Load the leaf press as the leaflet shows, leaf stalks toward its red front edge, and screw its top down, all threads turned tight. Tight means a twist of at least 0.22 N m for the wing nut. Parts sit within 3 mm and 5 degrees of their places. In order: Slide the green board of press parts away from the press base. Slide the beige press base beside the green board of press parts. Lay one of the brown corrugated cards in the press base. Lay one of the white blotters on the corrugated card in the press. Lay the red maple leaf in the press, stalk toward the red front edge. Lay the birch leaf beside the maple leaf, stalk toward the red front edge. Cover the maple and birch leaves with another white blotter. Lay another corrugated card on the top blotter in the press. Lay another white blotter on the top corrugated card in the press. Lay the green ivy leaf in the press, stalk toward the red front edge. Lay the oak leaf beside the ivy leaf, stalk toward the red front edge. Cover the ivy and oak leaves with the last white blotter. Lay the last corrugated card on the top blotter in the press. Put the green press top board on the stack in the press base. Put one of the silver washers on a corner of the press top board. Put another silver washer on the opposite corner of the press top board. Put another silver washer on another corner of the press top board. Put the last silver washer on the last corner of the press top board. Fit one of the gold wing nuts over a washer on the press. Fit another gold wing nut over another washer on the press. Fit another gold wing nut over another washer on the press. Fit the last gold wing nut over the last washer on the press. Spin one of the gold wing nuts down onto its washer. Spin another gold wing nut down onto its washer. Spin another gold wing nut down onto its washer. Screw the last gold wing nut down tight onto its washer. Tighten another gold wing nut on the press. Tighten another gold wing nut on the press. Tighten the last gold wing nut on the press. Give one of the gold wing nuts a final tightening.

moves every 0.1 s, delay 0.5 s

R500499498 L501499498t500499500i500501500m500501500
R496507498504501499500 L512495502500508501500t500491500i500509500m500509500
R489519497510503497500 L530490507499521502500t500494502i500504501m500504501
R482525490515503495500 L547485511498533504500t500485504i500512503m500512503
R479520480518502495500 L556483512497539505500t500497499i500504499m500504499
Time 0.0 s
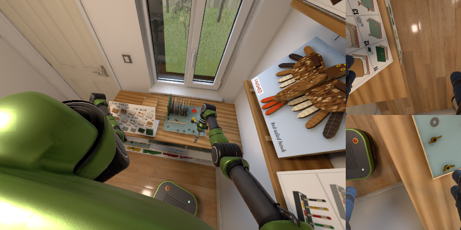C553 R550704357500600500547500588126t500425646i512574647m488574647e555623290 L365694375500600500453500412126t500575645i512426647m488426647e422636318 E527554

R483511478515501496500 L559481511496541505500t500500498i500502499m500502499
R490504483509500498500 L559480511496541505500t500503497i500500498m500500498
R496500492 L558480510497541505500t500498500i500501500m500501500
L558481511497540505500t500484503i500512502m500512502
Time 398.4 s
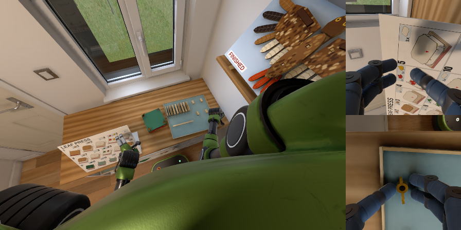C564 R588735350500600500409500459015t500483645i512515647m488515647e544653266 L416679299440537571513592463018t500518646i512483646m488483647e431637181 E480564

Rt500504498i500497498m500497498
Rt500508496i500494497m500494497
Rt500511495i500491496m500491496
hold
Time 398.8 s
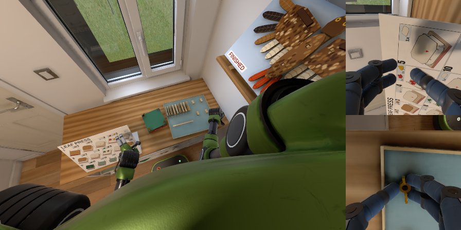C564 R588735350500600500409500459008t500487646i512512647m488511647e544653266 L416679299440537571513592463018t500518646i512483646m488483647e431637181 E480564

hold
R500490499
R498481501499499500500
R487475510496493500500
R472477520493486500500
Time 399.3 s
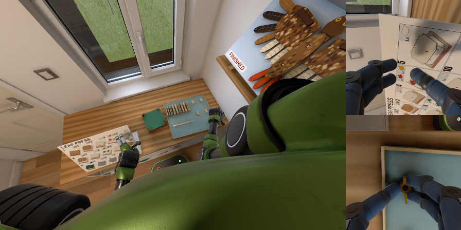C564 R589735350500600500409500459006t500488645i512511646m488511646e544653266 L416679299440537571513592463018t500518646i512483646m488483647e431637181 E480564

R454481529494479500500
R439485533497475501500
R430488534501474501500
R426489532504474502500
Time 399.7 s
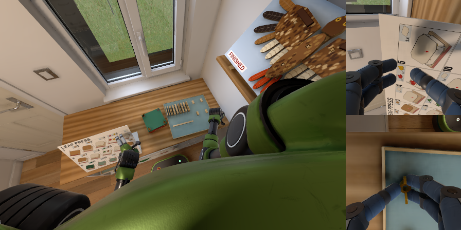C564 R588732350500600500409500459005t500488645i512511646m488510646e544653265 L416679299440537571513592463018t500518646i512483646m488483647e431637181 E480564

R425489530505474502500
R424489529506474502500
R424490528506475502500
R423492526505475502500
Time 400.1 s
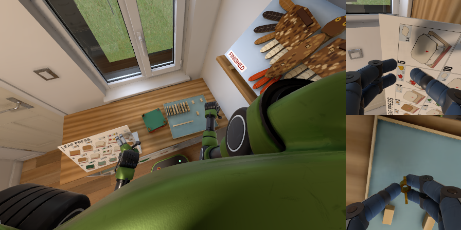C564 R570725361501600494423497436005t500488645i512511646m488510646e545653269 L416679299440537571513592463018t500518646i512483646m488483647e431637181 E480564

R422495522503475502500
R420496519501474501500
R419498514500474501500
R418497511499474500500
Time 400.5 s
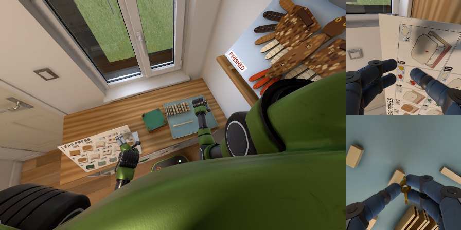C564 R548722370501600499443500418005t500488645i512511646m488510646e545653272 L416679299440537571513592463018t500518646i512483646m488483647e431637181 E480564

R419494507499476500500
R419490504498477500500
R419489499499478501500
R419492495499480501500
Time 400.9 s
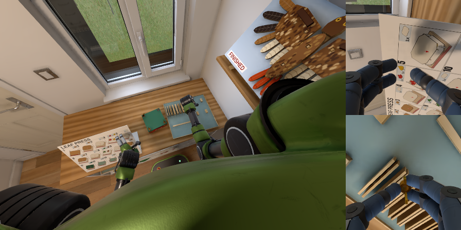C564 R519720379500600502472502404005t500488645i512511646m488510646e541652279 L416679299440537571513592463018t500518646i512483646m488483647e431637181 E480564

R420498489499481501500
R425502486499484501500
R447503487499489501500
R472502492
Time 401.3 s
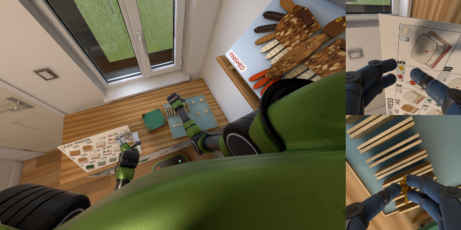C564 R492718381501600501499501400005t500488645i512511646m488510646e534650288 L416679299440537571513592463018t500518646i512483646m488483647e432637181 E480564

hold
hold
R502499499500500501500
hold
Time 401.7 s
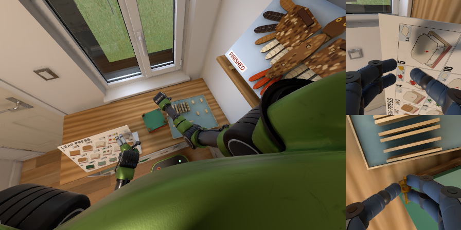C564 R469718378501600500517500402005t500488645i512511646m488510646e524647294 L416679299440537571513592463018t500518646i512483646m488483647e432637180 E480564

hold
R501503501
R502507502
R503508502
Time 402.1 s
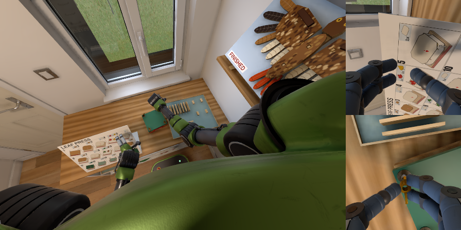C564 R465718377500600499520499402005t500488645i512511646m488510646e523646295 L416679299440537571513592463018t500518646i512483646m488483647e432637180 E480564

R502507501
hold
hold
hold
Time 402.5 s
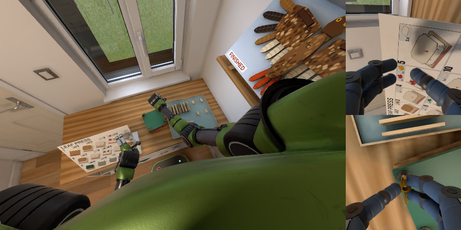C564 R465719377500600499520500402005t500488645i512511646m488510646e523646295 L416679299440537571513592463018t500518646i512483646m488483647e432637181 E480564

hold
hold
hold
R502499500
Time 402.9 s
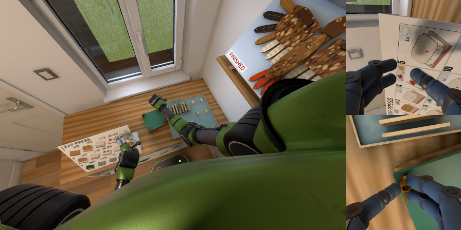C564 R465721377500600499520500402005t500488645i512511646m488510646e523646296 L416679299440537571513592463018t500518646i512483646m488483647e432637180 E480564

hold
hold
R501499499
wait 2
R500500499
R500500498
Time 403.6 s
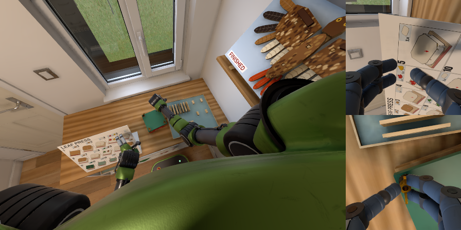C564 R465721377500600500520500402005t500488645i512511646m488510646e523646295 L416679299440537571513592463018t500518646i512483646m488483647e432637180 E480564

R500501498
R500502499
R500504499
hold
R501502499
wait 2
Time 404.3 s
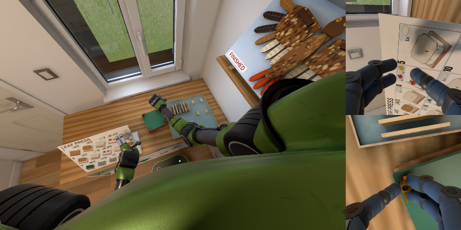C564 R465722377500600499520500402005t500488645i512511646m488510646e523646295 L416679299440537571513592463018t500518646i512483646m488483647e432637180 E480564

R501502499
hold
hold
R501501499
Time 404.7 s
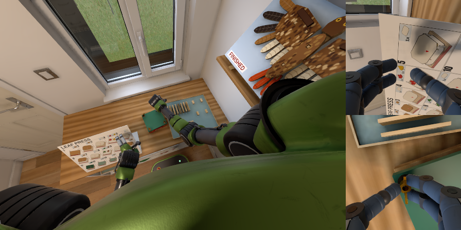C564 R465722377500600500520500402005t500488645i512511646m488510646e522646296 L416679299441537571513592463018t500518646i512483646m488483647e432637181 E480564

hold
R501502499
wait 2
R501501499500507499500
R501501499500515499500
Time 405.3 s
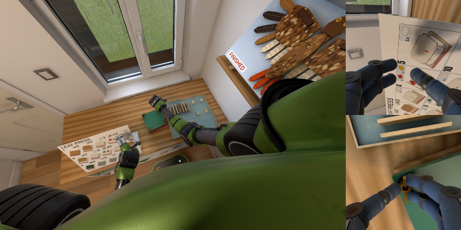C564 R465723377500600500520500402005t500488645i512511646m488510646e522646296 L416679299440537571513592463018t500518646i512483646m488483647e432637181 E480564

R501501499500521499500
R501501499500523500500
R501501499500523500500
R501501499500523500500
R501501499500523500500
R501501499500522500500
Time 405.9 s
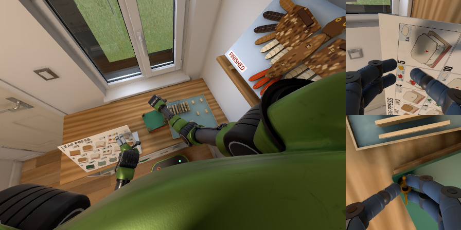C564 R465723377500600499508499400005t500488645i512511646m488510646e521645297 L416679299440537571513592463018t500518646i512483646m488483647e432637181 E480564

R501501499500516499500
hold
hold
hold
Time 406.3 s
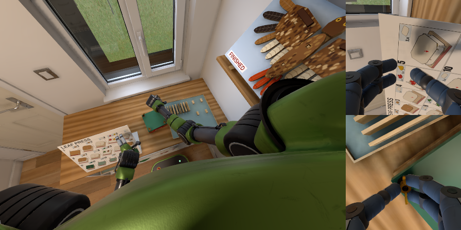C564 R465723377500600499485499401005t500488645i512510646m488510646e518644299 L416679299440537571513592463018t500518646i512483646m488483647e432637181 E480564

hold
R501499499
hold
hold
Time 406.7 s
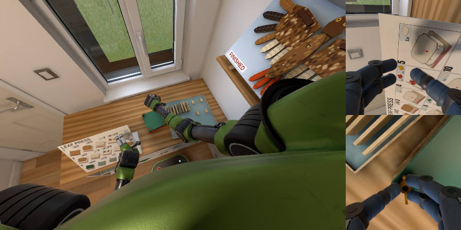C564 R466723377501600499469499405005t500488645i512510646m488510646e516642300 L416679299440537571513592463018t500518646i512483646m488483647e432637181 E480564

hold
Rt500506498i500495498m500495498 Lt500507500i500493500m500493500
Rt500501500i500499500m500499500 Lt500515500i500485500m500485500
Rt500499500i500501500m500501500 Lt500522500i500478500m500477500
Rt500498500i500503500m500503500 Lt500522500i500477500m500477500
Rt500497500i500504500m500504500
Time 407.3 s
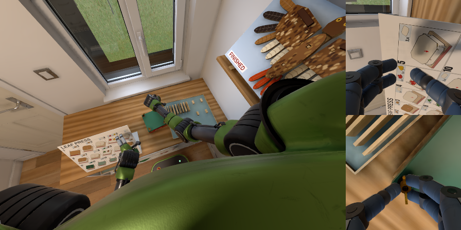C564 R466723377501600499469499405005t500488645i512511646m488510646e516642300 L416679299440537571513592463018t500518646i512483646m488483647e432637180 E480564

R501500500t500494500i500507500m500508500
Rt500484500i500515500m500516500
Rt500478500i500522500m500522500
Rt500474500i500527500m500526500 Lt500501500
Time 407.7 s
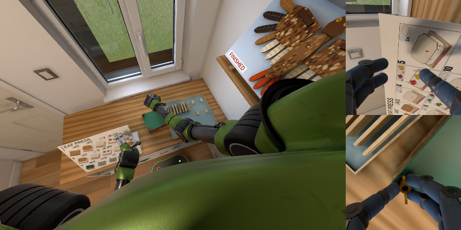C564 R466723377501600499468499405008t500486645i512512646m488511646e516642300 L416679299440537571513592463056t500538646i512464647m488464647e432637180 E480564

Rt500481500m500520500
hold
hold
hold
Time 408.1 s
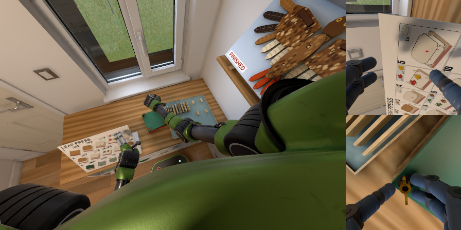C564 R466723377501600499468499405035t500473646i512525646m488525647e516642300 L416679299440537571513592463073t500545646i512455646m488456647e432637180 E480564

hold
L509500504499499497500
L529503515498495490500
L549507528496491482500
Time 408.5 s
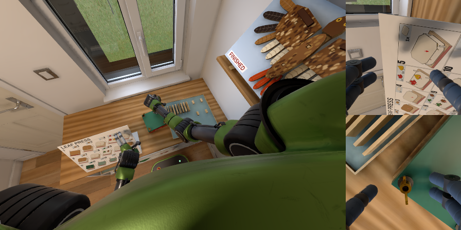C564 R466723377501600499468499405073t500454646i512544646m488545647e516642300 L416679299440537571513592463073t500546646i512455646m488456647e432637180 E480564

L561511538494487477500
R501497500 L560515544492485475500
R501488499 L549521551490483474500
R501479499500503502500 L531527557488481472500
R500472500499509504500 L510531559488479470500
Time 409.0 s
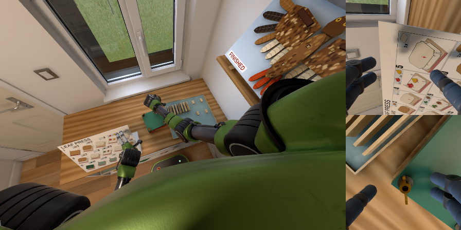C564 R466723377501600499468500405074t500454646i512545646m488545647e516642301 L423680303441543568523590462073t500546646i512455646m488455647e429641189 E480564

R499472502497518506500 L493533559487476469500
R498476505495528509500 L481535557487475469500
R497483508495535511500 L474535556487474470500
R496488510495539512500 L471535554487474470500
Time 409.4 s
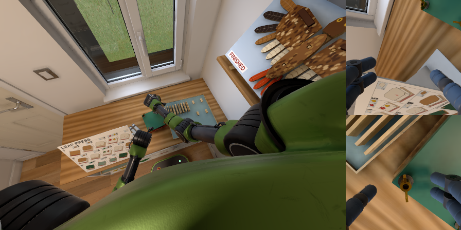C564 R466720377500600499468499405074t500454646i512545646m488545647e517643299 L440687318445566551554575461074t500546646i512455646m488455647e436651214 E480564

R496492511495540512500 L470533552487474471500
R496493512495540511500 L471531550488474471500
R497496512495540511500 L474527543489476475500
R496496512496540510500 L482518527493484483500
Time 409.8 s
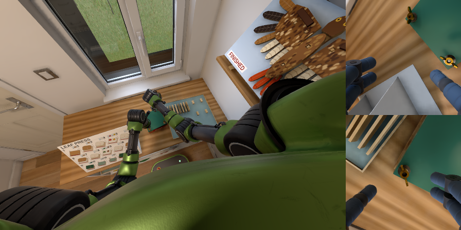C564 R465712378490599497444492417074t500454646i512545646m488545647e516642301 L436700337462589525585544472074t500546646i512455646m488455647e441652242 E480564

R495498512496541510500
R495498512496541510500
R496498512496541510500
R496499512496541509500
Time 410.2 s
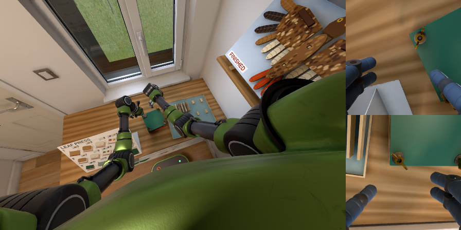C564 R463710383474597500413477457074t500454646i512545646m488545647e515639306 L427712355492600501600508499074t500546646i512455646m488455647e434645268 E480564

R496500513496541508500
R496501512495542507500
R497501511495542507500
R498501508495542507500
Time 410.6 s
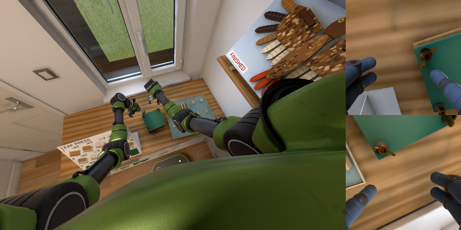C564 R461710387466594509406467497074t500454646i512545646m488545647e513635312 L426713356497600499600503503074t500546646i512455646m488455647e431642273 E480564

R499500506495542506500
R500500503494542505500
R501498502493542504500
R502498500491541503500
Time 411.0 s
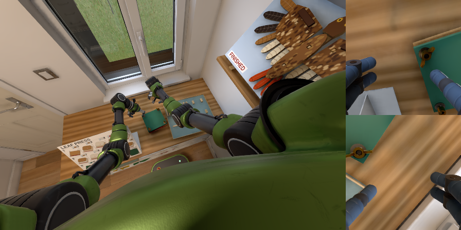C564 R459710392466591523422459547074t500454646i512545646m488545647e512631317 L426714356496600500600504503074t500546646i512455646m488455647e431642273 E480564

R504497498491541502500
R505497495490541501500
R506495492489541500500
R507494490488541500500
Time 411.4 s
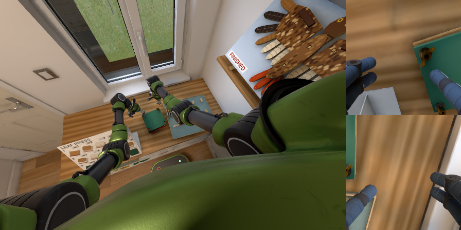C564 R459710394473591531451459577074t500454646i512545646m488545647e511629320 L426713356496600500600504502074t500546646i512455646m488455647e431643273 E480564

R508493488487541500500
R510494487487541499500
R510494485486540499500
R510494484485540498500
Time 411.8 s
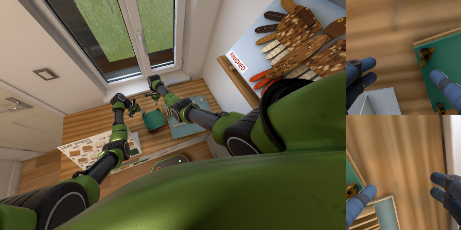C564 R461710392489595529499470595074t500454646i512545646m488545647e511628321 L426714356496600500600504502074t500546646i512455646m488455647e431643273 E480564

R509494482484539498500
R509495480483539498500
R508495479482539498500
R507496478481539498500
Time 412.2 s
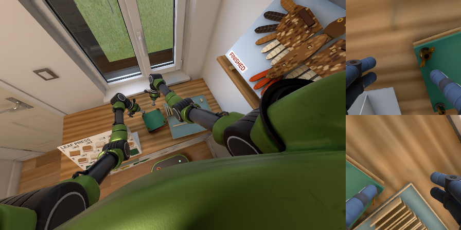C564 R463708389500598519539483591074t500454646i512545646m488545647e513629321 L426714356496600500600504502074t500546646i512455646m488455647e431643273 E480564

R505497477481538498500
R502498475480537498500
R500499475480537498500
R498501473479537499500
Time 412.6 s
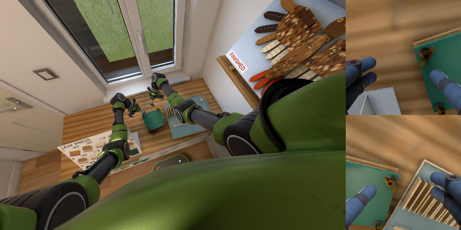C564 R466706382506600498575496566074t500454646i512545646m488545647e517631320 L426714356496600500600504502074t500546646i512455646m488455647e431643273 E480564

R495503473479537499500
R492506471478537500500
R490507471478537501500
R489509472478537501500
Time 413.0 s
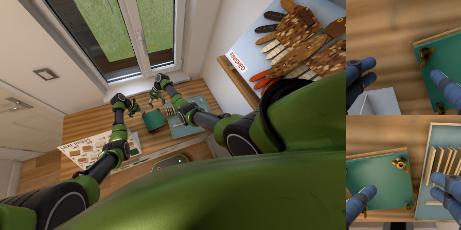C564 R467706374502596474596505528074t500454646i512545646m488545647e520634318 L426714356496600500600504502074t500546646i512455646m488455647e431643273 E480564

R489511473478537501500
R489514475479537502500
R490518477480536502500
R492521481482533502500
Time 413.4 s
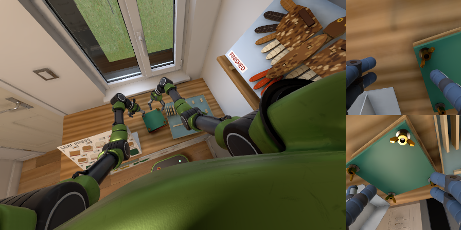C564 R464708363484585451597506478074t500454646i512545646m488545647e525639312 L426714356496600500600504502074t500546646i512455646m488455647e431643273 E480564

R494524485485527502500
R497526491490518502500
R499527495
R500524498499503500500
